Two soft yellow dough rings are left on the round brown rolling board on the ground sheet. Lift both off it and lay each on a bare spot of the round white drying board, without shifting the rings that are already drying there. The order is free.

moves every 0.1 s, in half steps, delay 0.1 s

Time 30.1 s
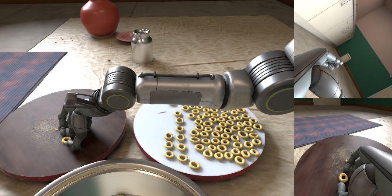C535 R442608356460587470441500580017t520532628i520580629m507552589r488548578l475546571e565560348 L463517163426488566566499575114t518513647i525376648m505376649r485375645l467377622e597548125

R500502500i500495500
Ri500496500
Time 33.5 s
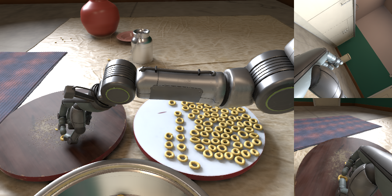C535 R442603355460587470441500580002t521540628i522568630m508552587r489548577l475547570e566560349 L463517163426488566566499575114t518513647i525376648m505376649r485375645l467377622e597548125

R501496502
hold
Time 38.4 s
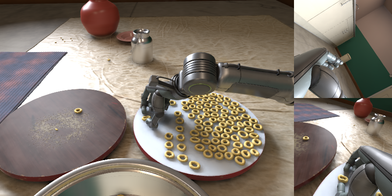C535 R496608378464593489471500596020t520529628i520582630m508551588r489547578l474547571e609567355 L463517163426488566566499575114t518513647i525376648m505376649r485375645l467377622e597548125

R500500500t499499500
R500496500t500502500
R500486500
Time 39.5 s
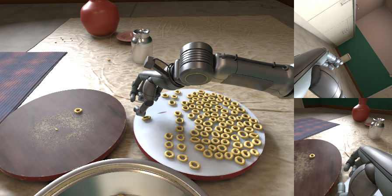C535 R483596380444582487477499597019t520530628i520582629m508551588r489547578l474547571e604566360 L463517163426489566566499575114t518513647i525376648m505376649r485375645l467377622e597548125

R373498521494510519500
R366514522500510504500
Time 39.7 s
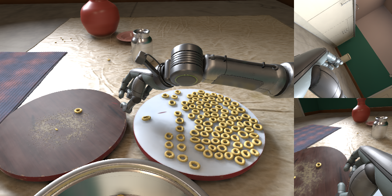C535 R472594382436576487479500598019t520530628i520582629m508552588r489547578l474547571e595565360 L463517163426489566566499575114t518513647i525376648m505376649r485375645l467377622e597548125

R365524523504510491500
R374536520506510478500
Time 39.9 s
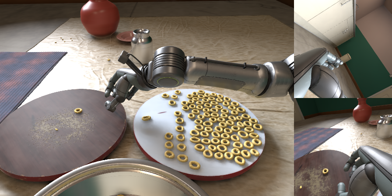C535 R464595383435575488481500598019t520530628i520582629m508552588r489547578l474547571e589564360 L463517163426489566566499575114t518513647i525376648m505376649r485375645l467377622e597548125

R390544516505510472500
R420544507504508470500
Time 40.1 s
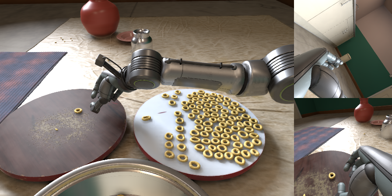C535 R450599386440579491485499599019t520530628i520582629m508552588r489547578l474547571e570559358 L463517163426489566566499575114t518513647i525376648m505376649r485375645l467377622e597548125

R449538503503506476500
R475524500502504483500
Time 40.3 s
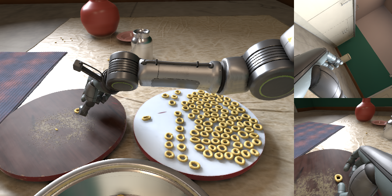C535 R444603387446584493487500599019t520530628i520582629m508552588r489547578l474547571e560556356 L463517163426489566566499575114t518513647i525376648m505376649r485375645l467377622e597548125

R491514500
hold
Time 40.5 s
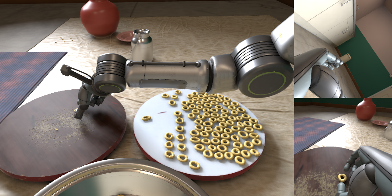C535 R442605387450586494488500599019t520530628i520582629m508552588r489547578l474547571e558555356 L463517163426489566566499575114t518513647i525376648m505376649r485375645l467377622e597548125

hold
hold
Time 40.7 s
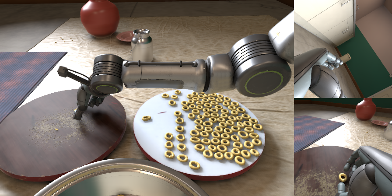C535 R442605387451587494488500599019t520530628i520582629m508552588r489547578l474547571e557554356 L463517163426489566566499575114t518513647i525376648m505376649r485375645l467377622e597548125

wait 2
R497506504499500503500
R494512506
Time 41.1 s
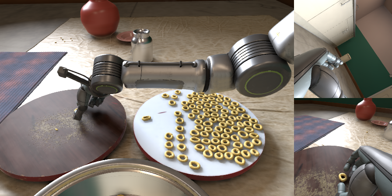C535 R442605387451587494488500599019t520530628i520582629m508552588r489547578l474547571e557554355 L463517163426489566566499575114t518513647i525376648m505376649r485375645l467377622e598548125

R495516507
R497514506
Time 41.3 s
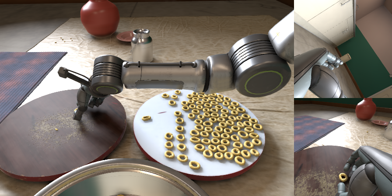C535 R441606387450586494488500599019t520530628i520582629m508552588r489547578l474547571e557554356 L463517163426489566566499575114t518513647i525376648m505376649r485375645l467377622e597548125

R498510505
hold
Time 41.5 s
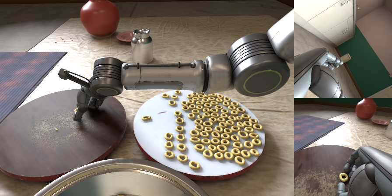C535 R441608388450586494488500599019t520530628i520582629m508552588r489547578l474547571e556554356 L463517163426489566566499575114t518513647i525376648m505376649r485375645l467377622e597548125

hold
hold
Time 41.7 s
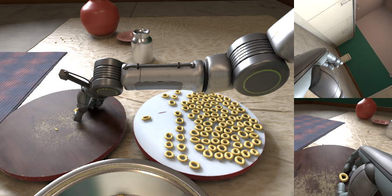C535 R441608388450586494488500599019t520530628i520582629m508552588r489547578l474547571e556554356 L463517163426489566566499575114t518513647i525376648m505376649r485375645l467377622e597548125

Rt500502500i500498500
Rt501505500i501495500
hold
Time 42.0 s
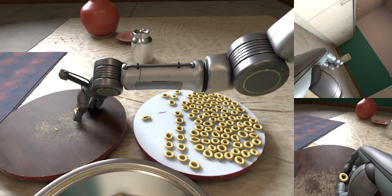C535 R441608388450586494488500599016t520532628i520580629m508552588r489547578l474547571e556554356 L463517163426488566566499575114t518513647i525376648m505376649r485375645l467377622e597548125

Ri500495500
Ri500495500
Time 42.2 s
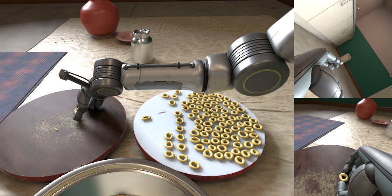C535 R441608388450586494488500599012t521534628i521577630m508551588r489547578l474547571e556554356 L463517163426488566566499575114t518513647i525376648m505376649r485375645l467377622e597548125

Rt500501500i501495500
Rt499502500i500497500
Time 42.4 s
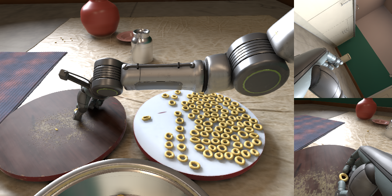C535 R441608388450586494488500599010t521535628i521574630m508551588r489547578l474547571e556554356 L463517163426488566566499575114t518513647i525376648m505376649r485375645l467377622e597548125

Rt500503500
Rt500504500
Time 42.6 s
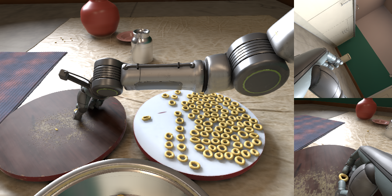C535 R441608388450586494488500599008t521536628i521573630m508551588r489547578l474547571e556554356 L463517163426488566566499575114t518513647i525376648m505376649r485375645l467377622e597548125

Rt500500499i500498499
Rt500501498i501496498m500500497r500501498l501500498
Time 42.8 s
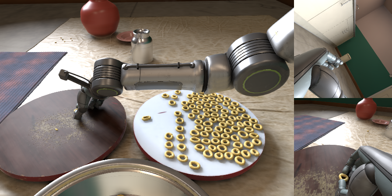C535 R441608388450586494488500599006t521538628i521572630m508551588r489547578l474547571e556554356 L463517163426488566566499575114t518513647i525376648m505376649r485375645l467377622e597548125

R500502500t500501499m500500496r500500496l501500497
Ri500497499m500500496
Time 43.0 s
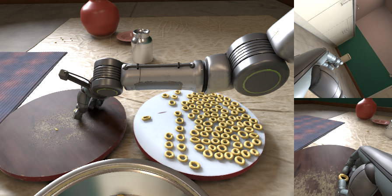C535 R441608388450586494488500599004t521538627i522570628m508551585r489548576l475547569e556554356 L463517163426488566566499575114t518513647i525376648m505376649r485375645l467377622e597548125

Rt500502500i500498500m500500496r500500497l500500497
R497502499i500498500m500500496r500500497l500500497
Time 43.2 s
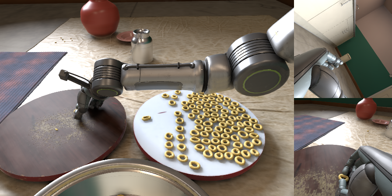C535 R441608388450586494488500599003t521539627i522568628m508551583r489548574l475547567e556554356 L463517163426488566566499575114t518513647i525376648m505376649r485375645l467377622e597548125

Rm500500497r500500497l500501497
Rm500501498r499501498
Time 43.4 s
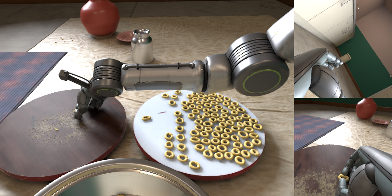C535 R441608388450586494488500599001t521540627i522567628m508552580r489547572l475547565e556554356 L463517163426488566566499575114t518513647i525376648m505376649r485375645l467377622e597548125

Ri500500501m500501500r499502499
Rt500500501m500500502r500501501l500500501
R500502500m500500503r500500502l500500502
Ri500500501m500500503r500500503l501499503
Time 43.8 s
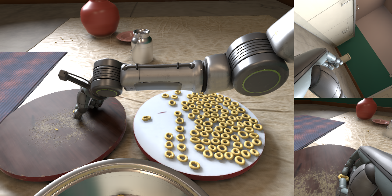C535 R441608388450586494488500599001t521541627i522568629m508552582r488548573l474548566e556554356 L463517163426488566566499575114t518513647i525376648m505376649r485375645l467377622e597548125

Rm500500504r500500503l501499503
Rr500500503
Ri500499500m500500503l500500502
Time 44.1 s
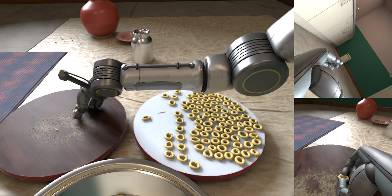C535 R441608388450586494488500599001t521541627i522567630m508552584r488548575l475547568e556554356 L463517163426488566566499575114t518513647i525376648m505376649r485375645l467377622e597548125

hold
Rr500500501
hold
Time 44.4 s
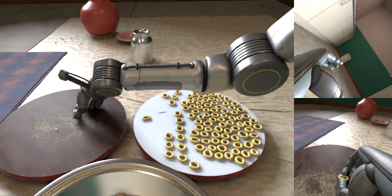C535 R441608388450586494488500599001t521541627i522567629m508552586r488548577l474547570e556554356 L463517163426488566566499575114t518513647i525376648m505376649r485375645l467377622e597548125

hold
R500498500
R500494500
R500486500
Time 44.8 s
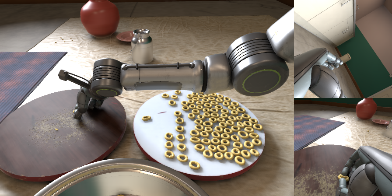C535 R441608388450586494488500599001t521540628i522567630m508552586r488548577l475547570e556554356 L463517163426489566566499575114t518513647i525376648m505376649r485375645l467377622e597548125

R500478500
R503468501t500501500
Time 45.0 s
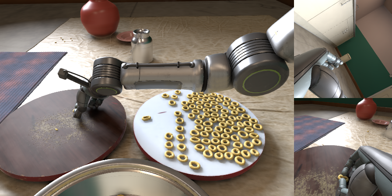C535 R441606388450586494488500599001t521540628i522567630m508552586r488548577l475547570e556554356 L463517163426488566566499575114t518513647i525376648m505376649r485375645l467377622e597548125

R507462501
R507472501
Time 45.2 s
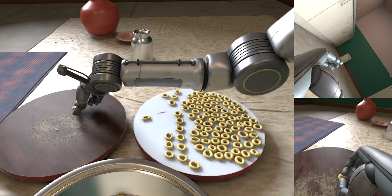C535 R441603388450586494488500599001t521541628i522567630m508552586r488548577l475547570e557554357 L463517163426488566566499575114t518513647i525376648m505376649r485375645l467377622e597548125

R504486500
hold
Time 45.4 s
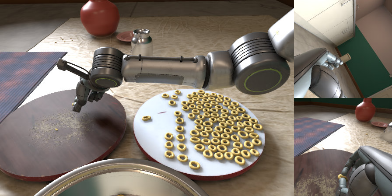C535 R442601388450586494488500599000t521541628i522567630m508552586r488548577l475547570e558554357 L463517163426488566566499575114t518513647i525376648m505376649r485375645l467377622e597548125

hold
R521492500499500507500
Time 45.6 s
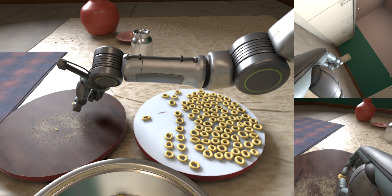C535 R442601388450586494488500599000t521541628i522567630m508552586r488548577l475547570e558554357 L463517163426488566566499575114t518513647i525376648m505376649r485375645l467377622e597548125

R544484501500500516500
R580480500497502524500
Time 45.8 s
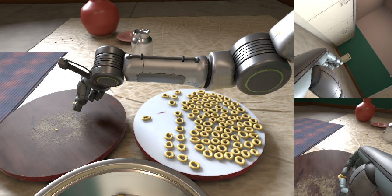C535 R445600388447585494488500599000t521541628i522567630m508552586r488548577l475547570e562556358 L463517163426488566566499575114t518513647i525376648m505376649r485375645l467377622e597548125

R603478497496502527500
R621480493495502525500
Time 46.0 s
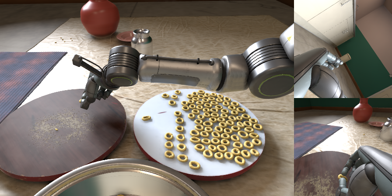C535 R452598388441580494489500599000t521541628i522567630m508552586r488548577l475547570e573560359 L463517163426488566566499575114t518513647i525376648m505376649r485375645l467377622e597548125

R628484492494500522500
R628488492496500514500
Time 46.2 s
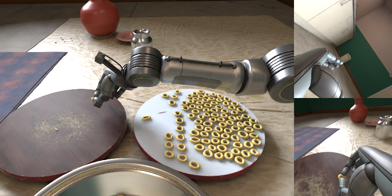C535 R463596387436576493490500599000t521541628i522567630m508552586r488548577l475547570e586563360 L463517163426488566566499575114t518513647i525376648m505376649r485375645l467377622e598548125

R626494493
R624502494501502493500
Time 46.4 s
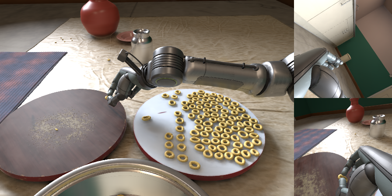C535 R471595387434575492490501599000t521541628i522567630m508552586r488548577l475547570e592564360 L463517163426488566566499575114t518513647i525376648m505376649r485375645l467377622e598548125

R621512496504502482500
R610522497506500469500
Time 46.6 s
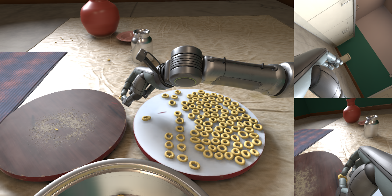C535 R484595386437577494490500600000t521541628i522567630m508552586r488548577l475547570e606566360 L463517163426488566566499575114t518513647i525376648m505376649r485375645l467377622e597548125

R599530499507498462500
R583538498504498461500
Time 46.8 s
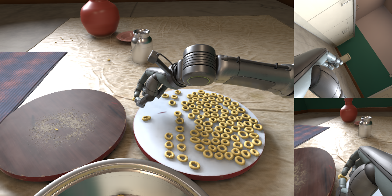C535 R493598386445583495490499600000t521541628i522567630m508552586r488548577l475547570e611566360 L463517163426488566566499575114t518513647i525376648m505376649r485375645l467377622e597548125

R569540497503498464500
R550538496501498472500
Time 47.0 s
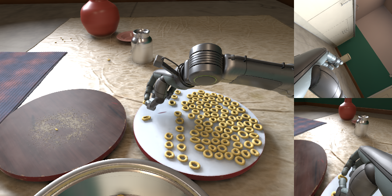C535 R499600386452588496490499599000t521541628i522567630m508552586r488548577l475547570e612566360 L463517163426488566566499575114t518513647i525376648m505376649r485375645l467377622e597548125

R535530497500498479500
R519518497
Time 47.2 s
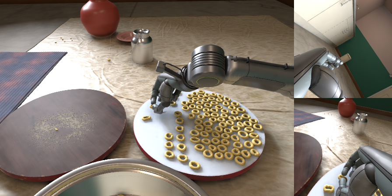C535 R504604386460592496489500599000t521541628i522567630m508552586r488548577l475547570e614566359 L463517163426489566566499575114t518513647i525376648m505376649r485375645l467377622e597548125

R508508498499500494500
R502504499
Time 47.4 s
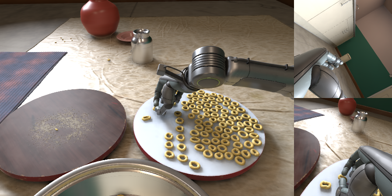C535 R505605385462593496489500599000t521541628i522567630m508552586r488548577l475547570e614566358 L463517163426488566566499575114t518513647i525376648m505376649r485375645l467377622e597548125

hold
hold
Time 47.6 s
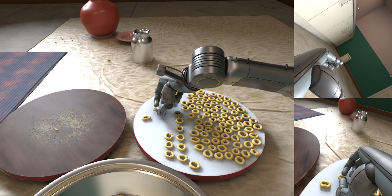C535 R505605385463593495489500599000t521541628i522567630m508552586r488548577l475547570e614566358 L463517163426488566566499575114t518513647i525376648m505376649r485375645l467377622e597548125

R501510502
R501516502
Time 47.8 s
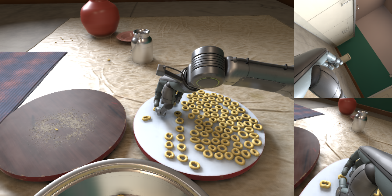C535 R505605385463593495489500599000t521541628i522567630m508552586r488548577l475547570e614566359 L463517163426488566566499575114t518513647i525376648m505376649r485375645l467377622e597548125

R501520502
R499516503
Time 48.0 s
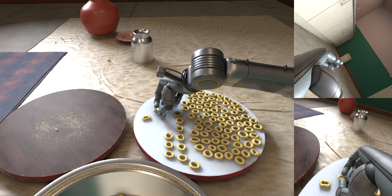C535 R505607386463593495489501599000t521541628i522567630m508552586r488548577l475547570e614566358 L463517163426489566566499575114t518513647i525376648m505376649r485375645l467377622e597548125

hold
hold
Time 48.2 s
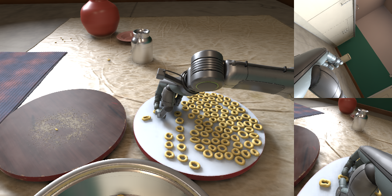C535 R505608386463593495489501599000t521541628i522567630m508552586r488548577l475547570e614566358 L463517163426489566566499575114t518513647i525376648m505376649r485375645l467377622e597548125

R500502500
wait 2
Rt500499500i500501500
R500500500t499493501i499508500m499500501r500500501l500500501
Rt499488502i498515500m499500502
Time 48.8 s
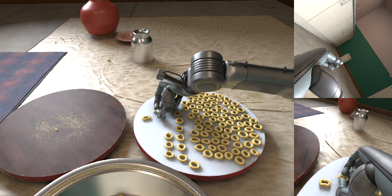C535 R505608386463593495489501599001t521541628i522567630m508552586r488548577l475547570e614566358 L463517163426489566566499575114t518513647i525376648m505376649r485375645l467377622e597548125

Rt499488501i498516500r500500501
Rt499490500m500500501
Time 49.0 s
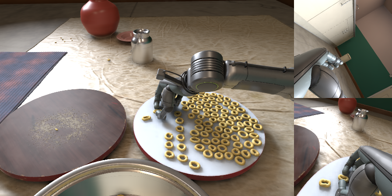C535 R505608386463593495489500599010t521535628i521575630m507552588r488548578l474547570e614566358 L463517163426489566566499575114t518513647i525376648m505376649r485375645l467377622e597548125

Rt499493500i499504500
Rt499495499
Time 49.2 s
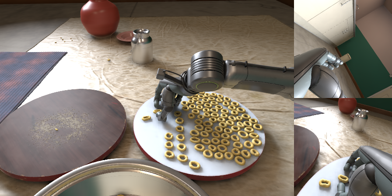C535 R505608386463593495489501599022t520528628i520584630m507552588r488548578l474547571e614566358 L463517163426488566566499575114t518513647i525376648m505376649r485375645l467377622e597548125

Rt500499500
R500500500t500501500
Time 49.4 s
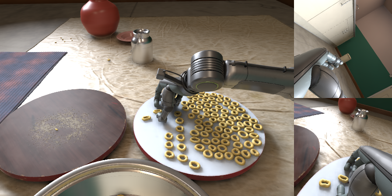C535 R505608386463593495489501599026t520525628i520585629m507552588r488548578l474547571e614566358 L463517163426488566566499575114t518513647i525376648m505376649r485375645l467377622e597548125

R500498500t500502500
R500488500t500502500
R500474500
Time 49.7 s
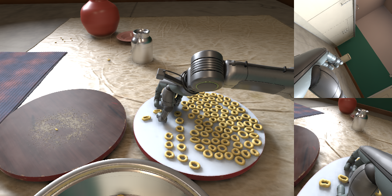C535 R505608386463593495489501599025t520526628i520585630m507552588r488548578l474547571e614566358 L463517163426488566566499575114t518513647i525376648m505376649r485375645l467377622e597548125

R504458500500498504500
R512446501500498513500
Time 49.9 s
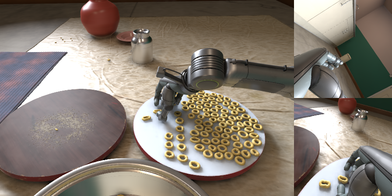C535 R505606386463593495489500599024t520527628i520585630m507552588r488548578l474547571e614566359 L463517163426488566566499575114t518513647i525376648m505376649r485375645l467377622e597548125

R529436503499498523500
R550428505497498531500
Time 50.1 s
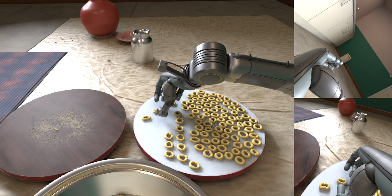C535 R506602386461592495488500599024t520527628i520585630m507552588r488548578l474547571e615565360 L463517163426488566566499575114t518513647i525376648m505376649r485375645l467377622e597548125

R571426509497500536500
R587430510496500539500
